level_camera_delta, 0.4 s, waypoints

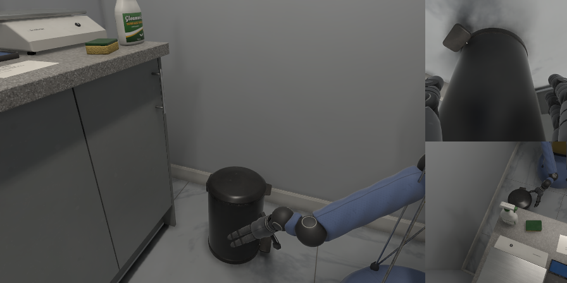R 157 848 787, -26 81 53, -90 0 -44, 152, tips 0 -92 177, 15 90 178, -15 90 178. Camera 1060, 0 48 88, 100 0 0

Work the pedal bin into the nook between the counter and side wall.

R500557500t500500500i500500500m500499500
